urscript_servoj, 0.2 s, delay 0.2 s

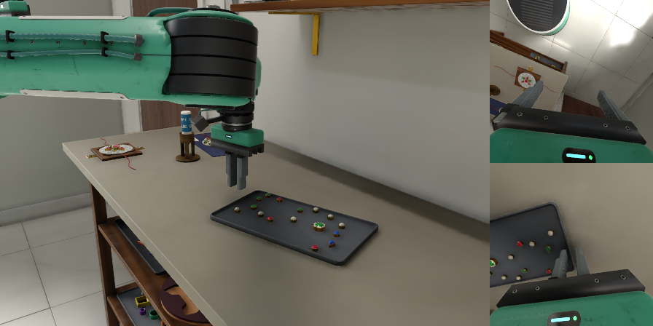R joints 91 63 -103 105 -92 79 -139, 550 -371 849, -1 0 -100, -1 100 0, 17. L joints 151 72 -129 119 114 -100 43, 427 390 1112, 0 0 -100, 0 100 0, 110. Torso joints 574. Base. Camera -57 -948 1174, 70 64 -32, 67 -74 0
servoj([1.5949, 1.1065, -1.8002, 1.8378, -1.6117, 1.3706, -2.4220]) # right
rq_move(215) # right
servoj([2.6414, 1.2603, -2.2446, 2.0841, 1.9973, -1.7465, 0.7578]) # left
rq_move(0) # left
set_torso([0.574])
set_base([0.000, 0.000, 0.0000])

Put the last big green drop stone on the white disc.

servoj([1.5841, 1.1771, -1.8140, 1.7749, -1.6113, 1.3463, -2.5908]) # right
servoj([2.6414, 1.2595, -2.2445, 2.0828, 1.9977, -1.7471, 0.7571]) # left
set_base([0.000, 0.000, 0.0002])
